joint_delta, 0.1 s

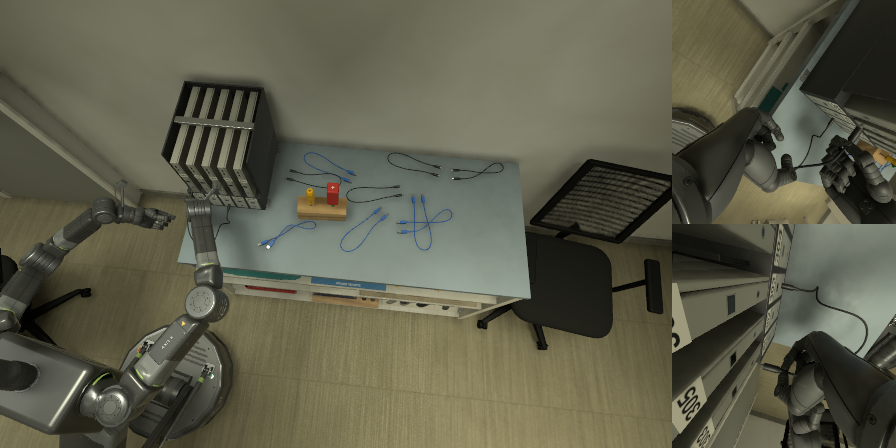R joints 105 23 -101 60 121 -57 132, 684 -31 143, 26 91 -31, 1 -32 -95, 0, tips 18 37 106, 19 52 107, 7 45 62, -10 43 56, -22 41 51. L joints 66 25 -47 88 70 -70 132, 610 0 105, 16 -96 -21, -33 -25 91, 12, tips 17 -28 107, 18 -66 108, 6 -44 75, -10 -40 66, -22 -39 60. Torso joints 194. Base. Camera 336 -721 1354, 34 11 -93, 32 -95 1

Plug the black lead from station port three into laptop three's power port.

R499498500498500501502500t501510495i502490493m500500500r500499500l501499501 L500500500500500500500499t500501500i501500500m500500500r500500500l500500500 B500500500
